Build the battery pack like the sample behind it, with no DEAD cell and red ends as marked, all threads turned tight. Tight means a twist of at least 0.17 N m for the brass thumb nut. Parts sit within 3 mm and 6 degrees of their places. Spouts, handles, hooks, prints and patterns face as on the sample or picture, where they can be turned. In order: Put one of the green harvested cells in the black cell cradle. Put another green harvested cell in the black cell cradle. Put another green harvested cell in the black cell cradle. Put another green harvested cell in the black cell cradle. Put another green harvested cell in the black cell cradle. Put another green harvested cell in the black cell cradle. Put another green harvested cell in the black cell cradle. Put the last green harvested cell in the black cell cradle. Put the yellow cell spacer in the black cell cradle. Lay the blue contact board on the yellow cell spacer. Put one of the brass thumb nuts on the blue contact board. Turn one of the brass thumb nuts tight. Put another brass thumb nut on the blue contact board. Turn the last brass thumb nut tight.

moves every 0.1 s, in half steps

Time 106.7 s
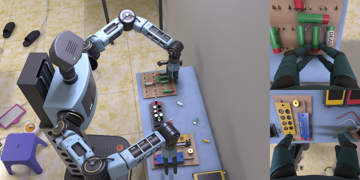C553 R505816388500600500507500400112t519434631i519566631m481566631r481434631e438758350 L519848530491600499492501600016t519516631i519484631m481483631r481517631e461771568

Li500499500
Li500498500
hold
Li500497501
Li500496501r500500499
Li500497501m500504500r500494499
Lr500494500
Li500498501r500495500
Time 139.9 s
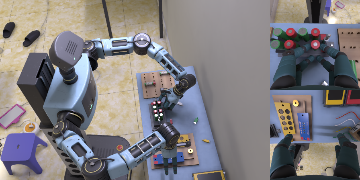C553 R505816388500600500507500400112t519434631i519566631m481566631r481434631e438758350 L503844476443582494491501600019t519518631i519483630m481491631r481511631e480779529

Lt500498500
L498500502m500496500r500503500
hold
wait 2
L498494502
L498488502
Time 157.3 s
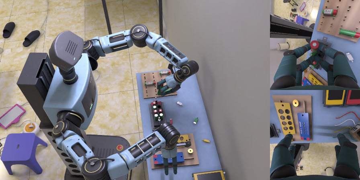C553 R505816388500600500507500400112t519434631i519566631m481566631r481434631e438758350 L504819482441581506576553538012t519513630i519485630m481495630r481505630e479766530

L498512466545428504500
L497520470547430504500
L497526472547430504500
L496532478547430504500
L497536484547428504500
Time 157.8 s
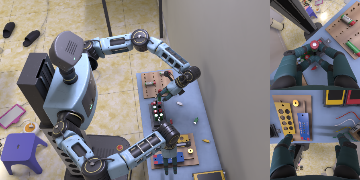C553 R505816388500600500507500400112t519434631i519566631m481566631r481434631e438758350 L504824476437578502545535582012t519513630i519485630m481495630r481505630e480767524

L496542491547428504500e503512483
L498544498545428504500
L498544502543434504500
L497542507537442503500
L497536507531454502500
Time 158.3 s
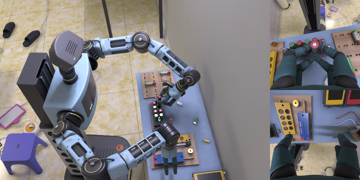C553 R505816388500600500507500400112t519434631i519566631m481566631r481434631e438758350 L504832475435576496503508600012t519513630i519485630m481495630r481505630e480770522

L497526507520468500500
L497518505512480500500
hold
hold
L498500502502498500500
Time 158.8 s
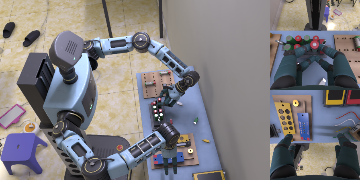C553 R505816388500600500507500400112t519434631i519566631m481566631r481434631e438758350 L503835475436576494491501600012t519513630i519485630m481495630r481505630e480771523

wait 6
L496498503
hold
hold
hold
L496500503t500487495i500523489m500519489r500481489
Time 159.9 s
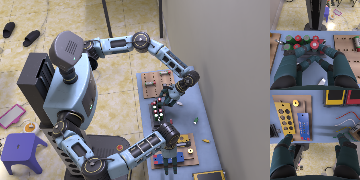C553 R505816388500600500507500400112t519434631i519566631m481566631r481434631e438758350 L503835476436576494491500600012t519513630i519485630m481495630r481505630e480770523

L494504503500500498500t500489496i500520491m500516491r500484491
L492506503t500491497i500517493m500513493r500487493
L493510505499500496500t500492497i500515494m500512494r500488494
L493512505497500496500i500513495m500510495r500490495
L495514505t500493497i500512495
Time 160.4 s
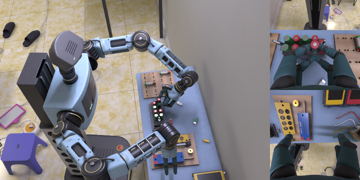C553 R505816388500600500507500400112t519434631i519566631m481566631r481434631e438758350 L503837476437577494491501600013t519514630i519485631m481494630r481505630e480770525

L496514503t500493498i500512496m500509496r500491496
L496514501t500494498i500511496m500508496r500492496
L498514500
L496514501
L496516503i500510496
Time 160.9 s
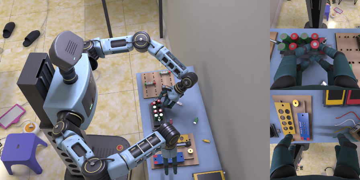C553 R505816388500600500507500400112t519434631i519566631m481566631r481434631e438758350 L503840476437578493491501600013t519514631i519485631m481494630r481506630e480772525

L496516503
L498514502t500494498r500492496
L498514500
L498510500
Lm500507497r500493497
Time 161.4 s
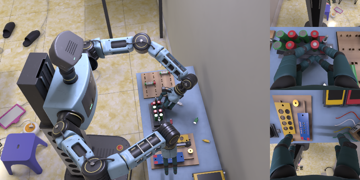C553 R505816388500600500507500400112t519434631i519566631m481566631r481434631e438758350 L502843476437577493491501600013t519514631i519485631m481494630r481506630e480773525

L498502502
hold
hold
Lt500496499i500507498m500506498r500494498
Lt500499499i500503499m500502499r500498499
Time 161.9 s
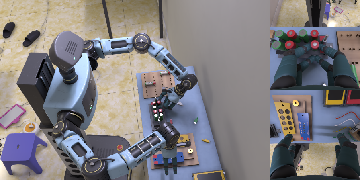C553 R505816388500600500507500400112t519434631i519566631m481566631r481434631e438758350 L503843476437578493491501600014t519514631i519484631m481494630r481506630e480773525

Lt500501500i500499500m500499500r500501500
Lt500503500i500497500m500497500r500503500
hold
hold
hold
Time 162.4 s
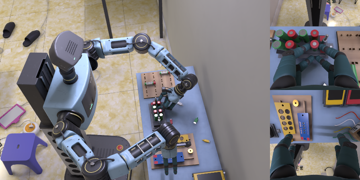C553 R505816388500600500507500400112t519434631i519566631m481566631r481434631e438758350 L503843476437578493491501600019t519516630i519482631m481491630r481509631e480773525

Lt500502500i500503500
hold
hold
L496494503t500502501
L496486503500502500500t500502501
L498476500498508498500
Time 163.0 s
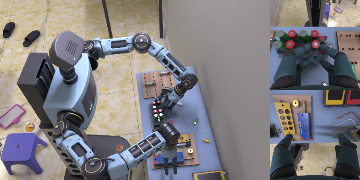C553 R506816388500600500507500400112t519434631i519566631m481566631r481434631e438758350 L503842476437578494492501600017t518517631i519484631m481491630r481509631e480773525

L498466498495516497500
L497458496489530496500
L497454496485544495500t501502500
L497454494480558493500
L497454496477568494500t500498500
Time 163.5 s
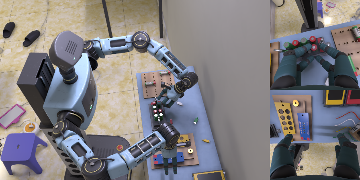C553 R505816388500600500507500400112t519434631i519566631m481566631r481434631e438758350 L503835475440580502517510598019t519519631i519484631m481491630r481509631e480769523

L498458500474576492500t500497500m500494500r500506500
L499460504474578492500i500499500r500507500
L498466511474580492500m500494500
L499472516474578492500
L500476522472578493500m500498501
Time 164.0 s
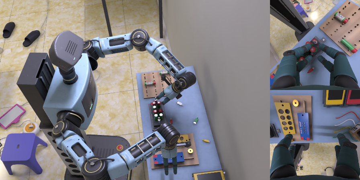C553 R505816388500600500507500400112t519434631i519566631m481566631r481434631e438758350 L503828477449584517564523574017t519516631i519484631m481485630r481516631e479765522

L501482526472578493500e492472524
L499488531472580491500
L498494531474580491500
L498498533474580491500
L498502535472578493500
